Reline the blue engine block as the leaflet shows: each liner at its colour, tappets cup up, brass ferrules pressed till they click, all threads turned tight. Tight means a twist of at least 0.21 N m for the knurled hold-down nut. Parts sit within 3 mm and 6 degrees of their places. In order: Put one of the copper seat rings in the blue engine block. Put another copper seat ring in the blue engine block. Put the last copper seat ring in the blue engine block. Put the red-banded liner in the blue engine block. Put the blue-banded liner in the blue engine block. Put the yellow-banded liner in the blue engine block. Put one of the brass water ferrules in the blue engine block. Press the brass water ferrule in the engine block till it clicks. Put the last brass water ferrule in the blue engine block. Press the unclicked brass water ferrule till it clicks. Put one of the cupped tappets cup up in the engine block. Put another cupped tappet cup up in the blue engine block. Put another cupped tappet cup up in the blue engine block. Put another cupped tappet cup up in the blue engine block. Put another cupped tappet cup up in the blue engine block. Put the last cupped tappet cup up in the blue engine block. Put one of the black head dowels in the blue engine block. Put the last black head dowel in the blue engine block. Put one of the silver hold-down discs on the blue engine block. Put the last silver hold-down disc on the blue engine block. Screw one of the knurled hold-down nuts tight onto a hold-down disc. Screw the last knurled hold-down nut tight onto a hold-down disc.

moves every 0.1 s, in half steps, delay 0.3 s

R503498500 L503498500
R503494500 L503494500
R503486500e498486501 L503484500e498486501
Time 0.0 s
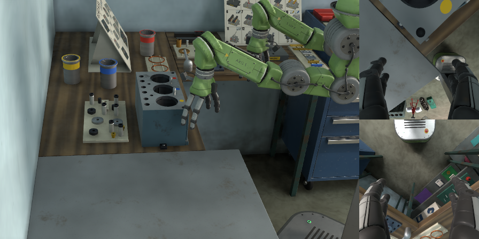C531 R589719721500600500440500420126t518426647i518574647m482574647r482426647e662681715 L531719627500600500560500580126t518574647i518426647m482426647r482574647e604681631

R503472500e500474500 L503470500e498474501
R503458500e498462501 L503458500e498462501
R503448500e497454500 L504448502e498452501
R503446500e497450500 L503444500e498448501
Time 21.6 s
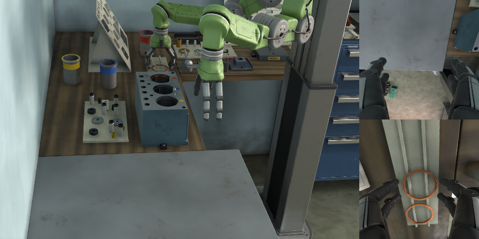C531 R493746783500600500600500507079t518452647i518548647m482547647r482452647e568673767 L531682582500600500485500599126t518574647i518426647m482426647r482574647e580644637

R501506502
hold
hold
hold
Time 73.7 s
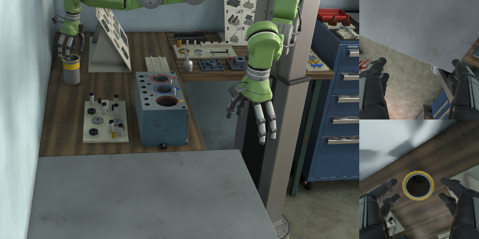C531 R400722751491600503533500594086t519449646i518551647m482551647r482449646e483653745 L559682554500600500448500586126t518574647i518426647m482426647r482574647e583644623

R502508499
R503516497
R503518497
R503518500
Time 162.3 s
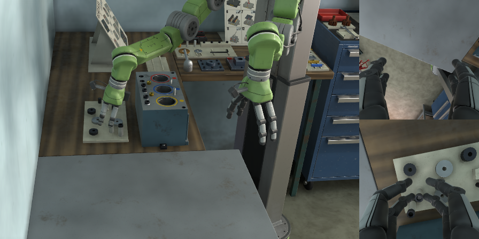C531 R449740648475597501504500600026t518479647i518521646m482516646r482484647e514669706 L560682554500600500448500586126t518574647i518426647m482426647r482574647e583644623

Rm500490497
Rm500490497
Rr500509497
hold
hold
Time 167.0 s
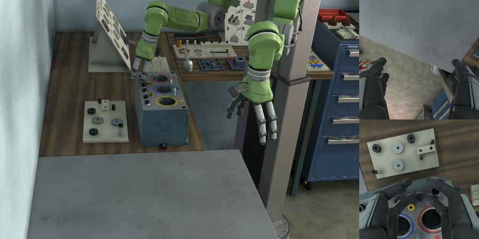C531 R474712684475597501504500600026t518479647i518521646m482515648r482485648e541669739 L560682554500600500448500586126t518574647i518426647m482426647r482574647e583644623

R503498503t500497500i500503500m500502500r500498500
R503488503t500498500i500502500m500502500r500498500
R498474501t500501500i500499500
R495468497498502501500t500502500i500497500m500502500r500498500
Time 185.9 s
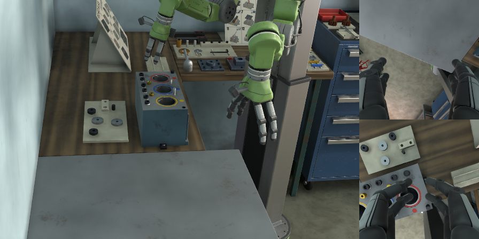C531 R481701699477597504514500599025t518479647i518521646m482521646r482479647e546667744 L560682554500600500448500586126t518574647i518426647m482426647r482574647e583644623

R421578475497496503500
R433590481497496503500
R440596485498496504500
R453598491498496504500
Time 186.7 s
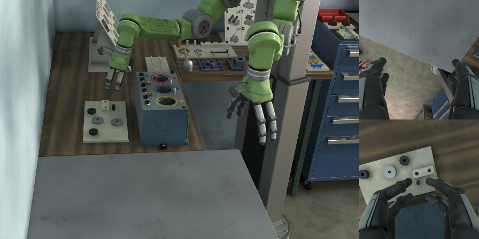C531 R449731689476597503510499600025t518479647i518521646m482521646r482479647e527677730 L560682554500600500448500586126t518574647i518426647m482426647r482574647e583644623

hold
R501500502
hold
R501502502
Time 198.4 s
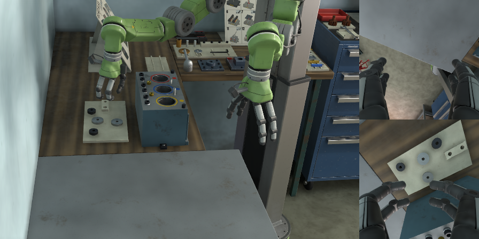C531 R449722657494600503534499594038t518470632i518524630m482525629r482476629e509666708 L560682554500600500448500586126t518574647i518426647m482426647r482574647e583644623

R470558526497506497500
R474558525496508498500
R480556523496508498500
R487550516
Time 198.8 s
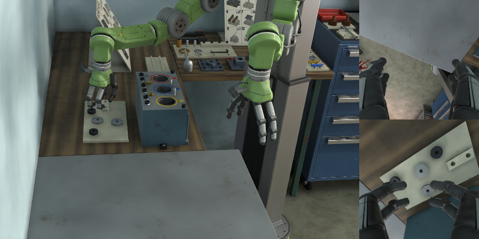C531 R442735662498600502539499592041t518471631i518528631m482528630r482472630e503667709 L560682554500600500448500586126t518574647i518426647m482426647r482574647e583644623

R495540510499502498500
R501530504
R501520502
R501510502
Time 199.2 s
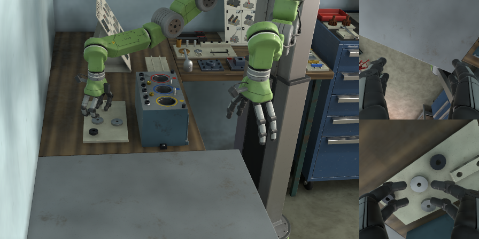C531 R438746665500600501543499590042t518471631i518529631m482529631r482471631e499668710 L560682554500600500448500586126t518574647i518426647m482426647r482574647e584644623

R503504503498500501500
hold
hold
R501504502
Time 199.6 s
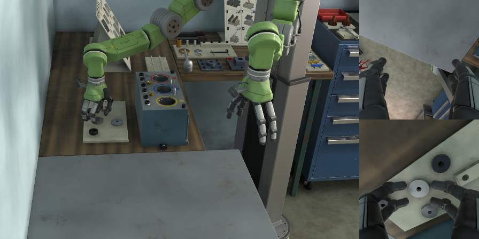C531 R438749665500600501543499590042t518471631i518529631m482529631r482471631e499668709 L560682554500600500448500586126t518574647i518426647m482426647r482574647e584644623

R500512500
R500514500498500501500
R501512502
R501510504
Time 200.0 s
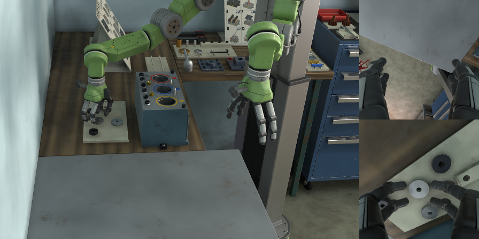C531 R438750665500600500543500590042t518471631i518529631m482529631r482471631e499668709 L560682554500600500448500586126t518574647i518426647m482426647r482574647e583644623

R500508503
hold
R503502503
hold
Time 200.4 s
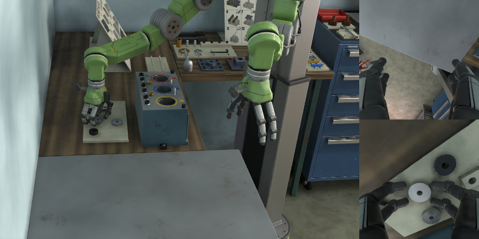C531 R438753665500600500543500590042t518471631i518529631m482529631r482471631e498669709 L560682554500600500448500586126t518574647i518426647m482426647r482574647e583644623

hold
Rt500504500i500497500m500497500r500503500
Rt500507500i500495500m500495500r500505500
Rt500506500
Ri500495500m500495500r500505500
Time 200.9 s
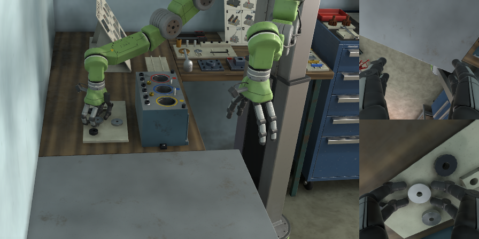C531 R438753665500600500543500590041t518471631i518528631m482528631r482472631e498669709 L560682554500600500448500586126t518574647i518426647m482426647r482574647e583644623

Ri500495500m500495500r500505500
Rt500501500i500495500m500495500r500505500
Rt500502500i500495500m500501500r500505500
Rt500499499i500499499m500499499r500501499
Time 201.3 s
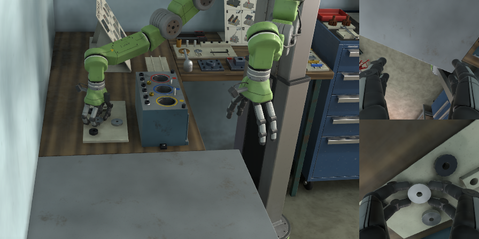C531 R438753665500600500543500590029t518477631i518522631m482523631r482478630e498669709 L560682554500600500448500586126t518574647i518426647m482426647r482574647e583644623

Rt500501499i500496498m500495498r500505498
hold
R501496502t500501499m500496498r500504498
R501484502i500497499m500497499
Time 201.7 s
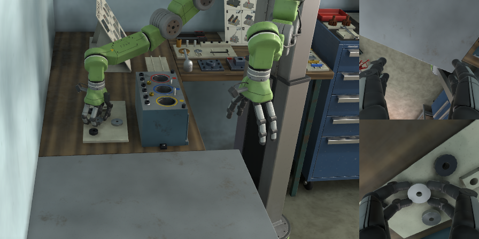C531 R438753665500600500543500590027t518477630i518521631m482522630r482479631e498669709 L560682554500600500448500586126t518574647i518426647m482426647r482574647e583644623

R503466503
R510442502
R518422500
R536410499i500496498m500496498r500505498
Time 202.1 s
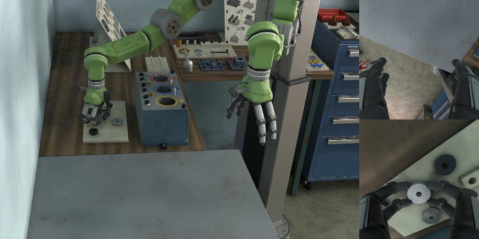C531 R438750665499600500543501590027t518477630i518520630m482522630r482479631e499669710 L560682554500600500448500586126t518574647i518426647m482426647r482574647e583644623

R551406498t500502499m500495498
R563410496r500506498
R573416493
R581424494
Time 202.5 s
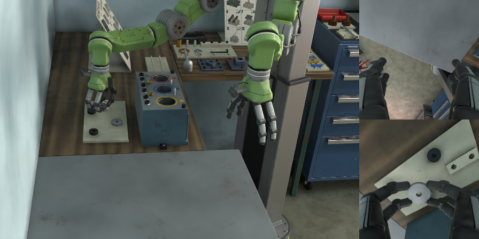C531 R445733664499600499543501590027t518477630i518520630m482521630r482479631e507670713 L560682554500600500448500586126t518574647i518426647m482426647r482574647e584644623

R587432494
R594440493
R599446492
R603454494
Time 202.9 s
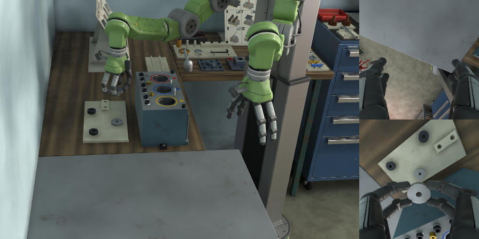C531 R461716663498600499543502590027t518477630i518520630m482521630r482479631e517669716 L560682554500600500448500586126t518574647i518426647m482426647r482574647e583644623

R605464494
R608476494
R608486494
R601502495
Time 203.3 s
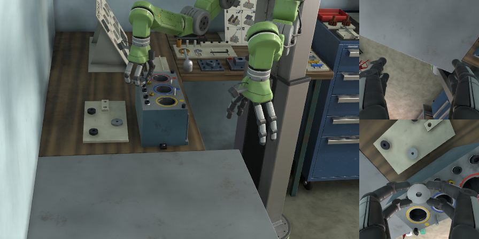C531 R482707661498600499543502590027t518477630i518520630m482521630r482479631e528668721 L560682554500600500448500586126t518574647i518426647m482426647r482574647e583644623

R588516496
R562526499
R538526502
R517516501
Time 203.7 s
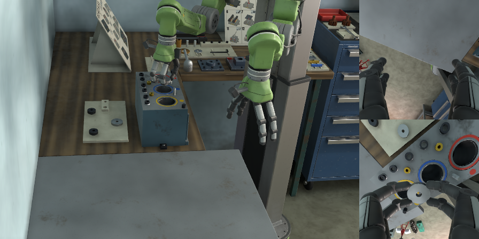C531 R503706660499600499543501590027t518477630i518520630m482521630r482479631e536669726 L560682554500600500448500586126t518574647i518426647m482426647r482574647e583644623

hold
hold
hold
R502500506
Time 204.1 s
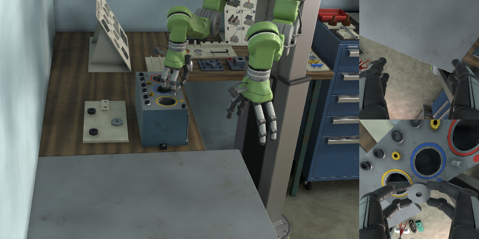C531 R508710659499600500543501590027t518477630i518520630m482521630r482479631e538672727 L560682554500600500448500586126t518574647i518426647m482426647r482574647e583644623

R504504507
R502506506e500498503
R501508504e500496500
R500510503e500500500
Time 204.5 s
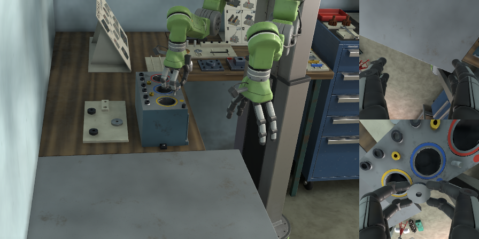C531 R508711660500600500543500590027t518477630i518520630m482521630r482479631e538672728 L560682554500600500448500586126t518574647i518426647m482426647r482574647e583644623

R500514503e501506502
R500518503
R503524503
R501522502
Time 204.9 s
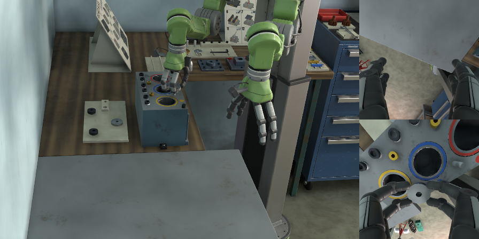C531 R508713660500600500543500590027t518477630i518520630m482521630r482479631e538672728 L560683554500600500448500586126t518574647i518426647m482426647r482574647e583644623

R501518504
hold
hold
hold
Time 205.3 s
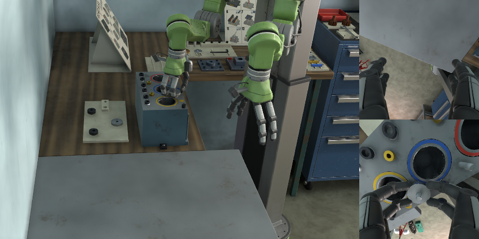C531 R508718660500600500543500590027t518477630i518520630m482521630r482479631e538675729 L560682554500600500448500586126t518574647i518426647m482426647r482574647e583644623

R501500502t500501500i500498499m500498499r500503499
Rt500501500i500499500m500499500r500501500
R501498502500498500500t500499500i500501500m500501500r500499500
Rt500498500i500502500m500502500r500498500
R501498504t500497500i500503500m500503500r500497500
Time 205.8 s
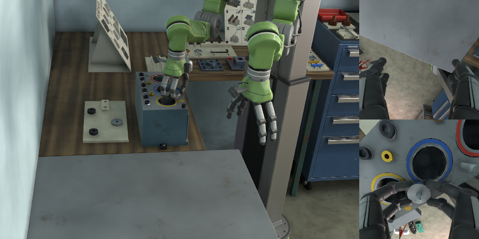C531 R508718660500600500543500590027t518477630i518520630m482522630r482479631e538675729 L560682554500600500448500586126t518574647i518426647m482426647r482574647e583644623

R501496504t500496500i500503500m500503500r500497500
R500484503t500495500i500507500m500505500r500494500
R497470503m500505500
R487450500
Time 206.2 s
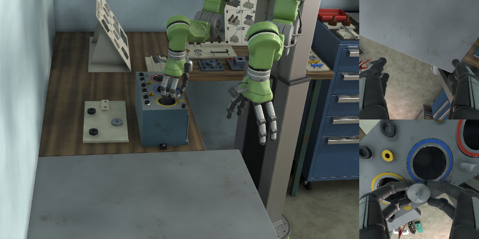C531 R508718660500600500542500591032t518474630i518523631m482524630r482476631e538675729 L560682554500600500448500586126t518574647i518426647m482426647r482574647e583644623

R473436499
R449426493
R431426488
R416436485
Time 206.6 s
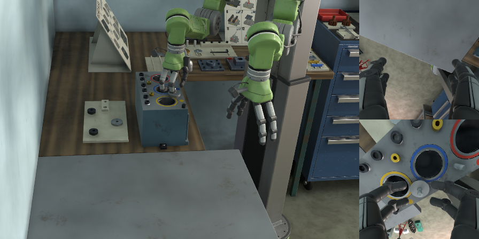C531 R505708660500600500542501591042t518471630i518529631m482529631r482471631e537669727 L560682554500600500448500586126t518574647i518426647m482426647r482574647e583644623

R409454486
R406480491
R408504497
R415534505e459496483 Le499502498
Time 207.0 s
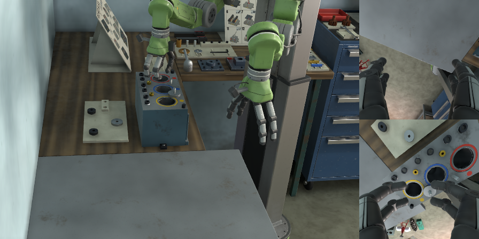C531 R489696656500600500542500591042t518470630i518529631m482529631r482471631e528658717 L560682554500600500448500586126t518574647i518426647m482426647r482574647e583644623

R423560511498502501500
R435580516
R447592521
R457600524
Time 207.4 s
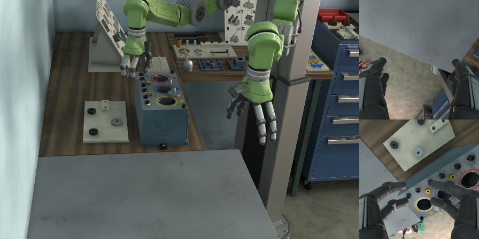C531 R470702656501600501543499590042t518470630i518529631m482529631r482471631e519657713 L560682554500600500448500586126t518574647i518426647m482426647r482574647e583644623

R467602523
R474604522
R481606521
R489600518
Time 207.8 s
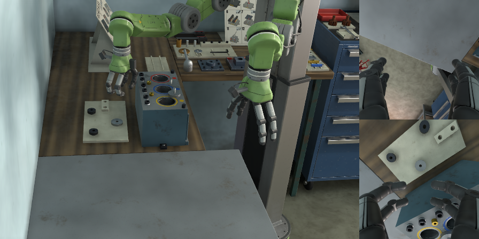C531 R460722660501600501543499590042t518470630i518529631m482529631r482471631e514666713 L560682554500600500448500586126t518574647i518426647m482426647r482574647e583644623

R495590512
R498570510
R500548506
R503526503
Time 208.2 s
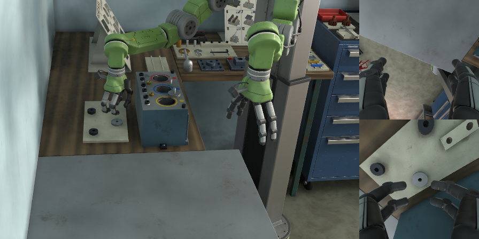C531 R457742663501600501543499590042t518470630i518529631m482529631r482471631e513672714 L560682554500600500448500586126t518574647i518426647m482426647r482574647e583644623

hold
hold
hold
R501506502
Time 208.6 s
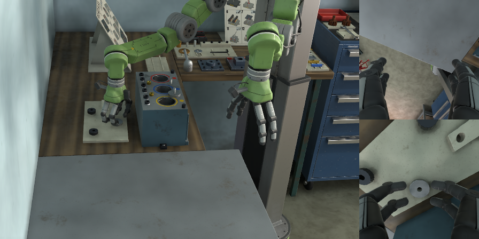C531 R456749663500600500543500590042t518470630i518529631m482529631r482471631e513674714 L560682554500600500448500586126t518574647i518426647m482426647r482574647e583644623

R501514502
R501516502
R501512502
R501510502
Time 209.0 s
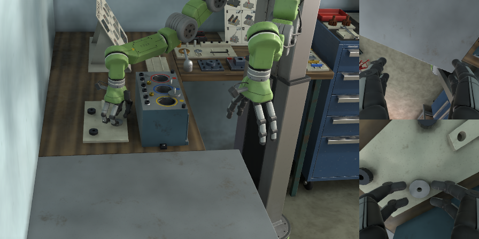C531 R457750663500600500543500590042t518470630i518529631m482529631r482471631e513674714 L560682554500600500448500586126t518574647i518426647m482426647r482574647e583644623

R503510503
hold
R500500503
hold
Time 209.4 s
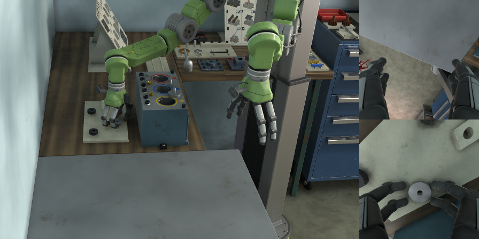C531 R457753663500600500543500590042t518470630i518529631m482529631r482471631e513674714 L560682554500600500448500586126t518574647i518426647m482426647r482574647e583644623

hold
Rt500504501i500497500m500497500r500503500
Rt500507501i500495500m500495500r500505500
Rr500505500
Ri500495500m500495500r500505500
Ri500495500m500495500r500505500
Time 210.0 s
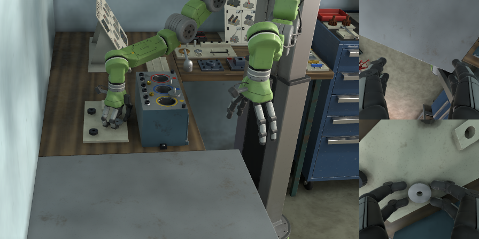C531 R457753663500600500543500590037t518474631i518527631m482527631r482473631e513674714 L560682554500600500448500586126t518574647i518426647m482426647r482574647e583644623

Ri500495500m500495500r500505500
Rt500502500i500495500m500495500r500505500
Rt500503500i500501500m500499500r500500499
Rt500499500i500499500r500501500
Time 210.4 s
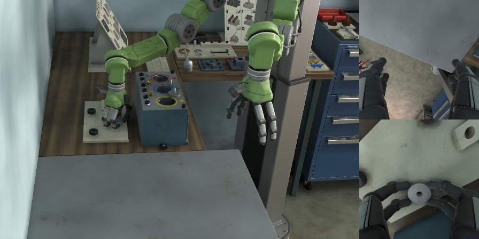C531 R457753663500600500543500590028t518477631i518522631m482522631r482478631e513674714 L560682554500600500448500586126t518574647i518426647m482426647r482574647e583644623

Rt500501498i500496498m500496498r500504498
R501498502t500502498i500493497m500493497r500507497
R501484502
R500466503m500495498
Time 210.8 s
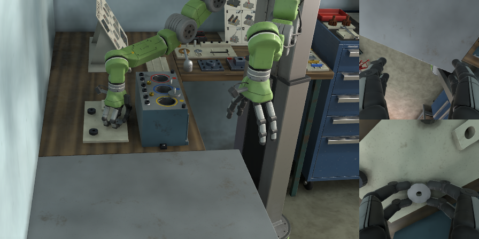C531 R457753663500600500543500590027t518478631i518521631m482521631r482478631e513674714 L560682554500600500448500586126t518574647i518426647m482426647r482574647e583644623

R501442504r500506498
R504422507i500495498
R505404509
R507396515
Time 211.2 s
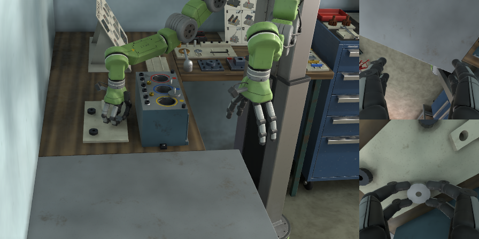C531 R457747663500600500543500590026t518478630i518520630m482519630r482479630e514674715 L560682554500600500448500586126t518574647i518426647m482426647r482574647e583644623

R513392521
R519392526
R530398532
R541406539
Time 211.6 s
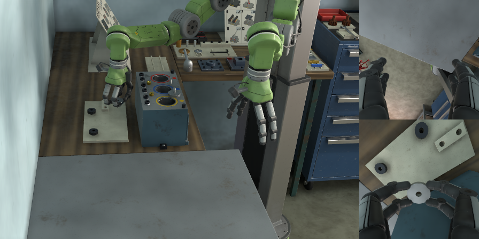C531 R458726666499600499543501590026t518478630i518520630m482519630r482479631e516669718 L560682554500600500448500586126t518574647i518426647m482426647r482574647e583644623

R559424542
R575442541
R591466538
R601486532
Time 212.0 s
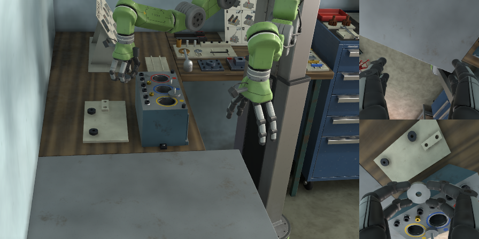C531 R466707673499600499543502590026t518478630i518520630m482519630r482479631e523664724 L560682554500600500448500586126t518574647i518426647m482426647r482574647e583644623

R607504524
R606514517
R598522513
R584528512
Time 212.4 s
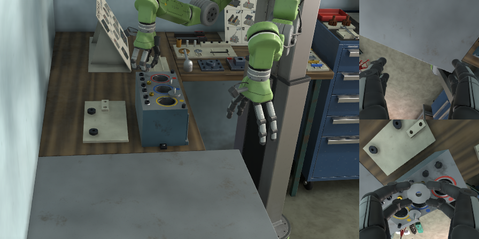C531 R487703679499600499543501590026t518478630i518520630m482519630r482479631e537664734 L560682554500600500448500586126t518574647i518426647m482426647r482574647e583644623

R557530509
R531530505
R513518502
R505506503
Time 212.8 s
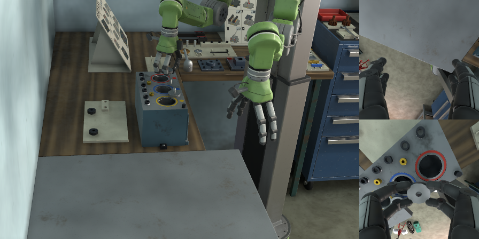C531 R504708682499600500543501590026t518478630i518520630m482519630r482479631e545668743 L560682554500600500448500586126t518574647i518426647m482426647r482574647e583644623

hold
hold
R501500504
R501502507
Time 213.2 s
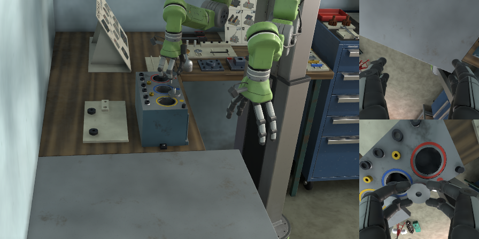C531 R505710682500600500543500590026t518478630i518520630m482519630r482479631e545669744 L559683554500600500448500586126t518574647i518426647m482426647r482574647e583644623

R501506507
R501508504
R500510503
R501514502
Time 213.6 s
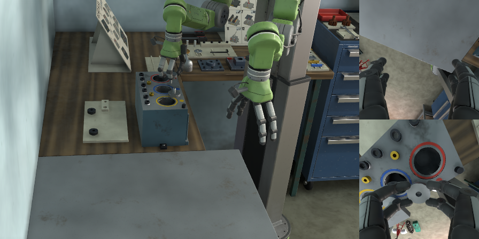C531 R505711682500600500543500590026t518478630i518520630m482519630r482479631e546669745 L560682554500600500448500586126t518574647i518426647m482426647r482574647e583644623

R501520502
R501524502
R501522504
R501516504
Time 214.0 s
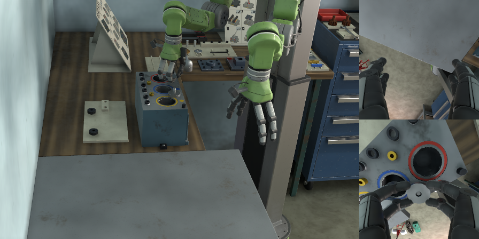C531 R505714682500600500543500590026t518478630i518520630m482519630r482479631e546671745 L560682554500600500448500586126t518574647i518426647m482426647r482574647e583644623

R500508503
hold
hold
hold
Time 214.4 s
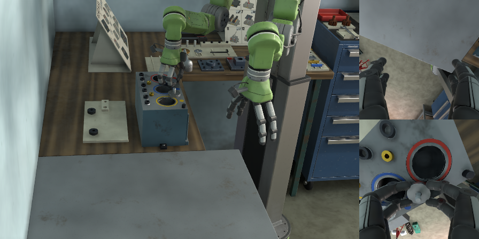C531 R505718682500600500543500590026t518478630i518520630m482519630r482479631e546673745 L560682554500600500448500586126t518574647i518426647m482426647r482574647e583644623

Rt500501499i500497499m500498499r500503498
Rt500501500i500499500m500499500r500501500
Rt500499500i500501500m500501500r500499500
Rt500498500i500502500m500502500r500498500
Rt500497500i500503500m500503500r500498500
R503496503t500497500i500503500m500503500r500497500
